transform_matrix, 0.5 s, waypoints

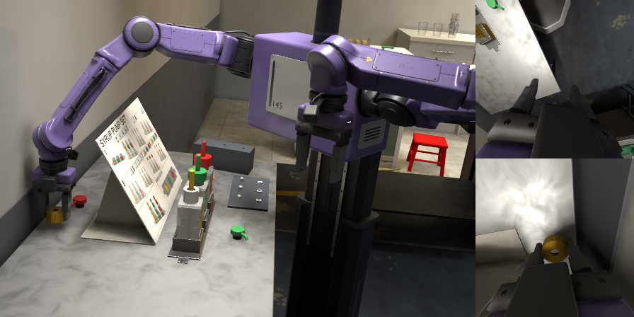R 568 -392 42, 0 0 -100, 68 -73 0, 46. L 341 239 327, 0 0 -100, -15 99 0, 64. Base. Camera 1155 822 705, -67 -66 -35, -72 69 8
right matrix: 0.732 0.682 0.002 0.568 0.682 -0.732 -0.003 -0.392 0.000 0.004 -1.000 0.042; gripper: 0.046
left matrix: -0.989 -0.149 -0.001 0.341 -0.149 0.989 0.001 0.239 0.001 0.001 -1.000 0.327; gripper: 0.064
base: 0.000 0.000 0.000

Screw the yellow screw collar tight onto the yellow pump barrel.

right matrix: 0.704 0.710 -0.001 0.549 0.710 -0.704 -0.002 -0.371 -0.002 0.001 -1.000 0.264; gripper: 0.036
left matrix: -0.989 -0.149 0.000 0.340 -0.149 0.989 0.000 0.240 0.000 0.000 -1.000 0.327
